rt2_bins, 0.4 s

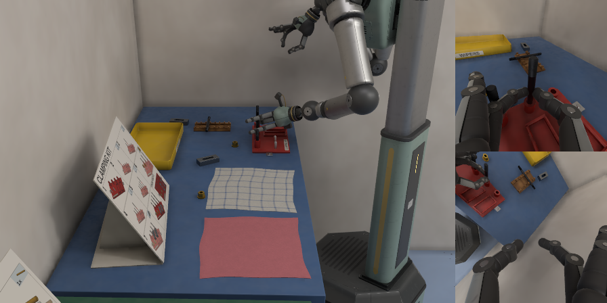R 429 6 1157, 50 33 -80, 86 -6 51, 24, tips 0 -22 145, 23 103 129, 0 20 147, -23 100 131. L 385 254 916, 93 17 -34, 17 -99 -2, 4, tips 0 11 144, 23 -84 143, 0 -11 146, -23 -87 141. Base. Camera -770 1794 1699, 59 -68 -43, -76 -65 -2

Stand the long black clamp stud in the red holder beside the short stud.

0 128 128 128 128 128 128 205 128 128 128 128 128 128 128 128 128 128 128 128 128 128 126 128 128 128 255 128 137 133 128 130 130 128 115 137 128 128 128 128 128 128
